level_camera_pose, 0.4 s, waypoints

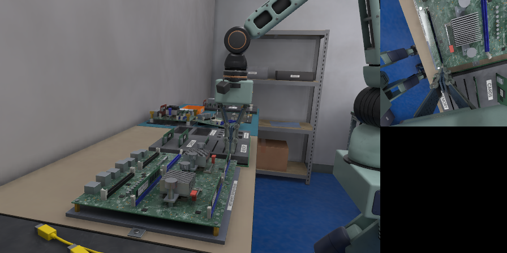R 119 212 751, 0 100 0, -97 0 23, 0. Base. Camera 252, 1 21 98, 100 -3 0
R530553438500600500403500523000 B500500500

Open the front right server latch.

R530555439500600500403500523000
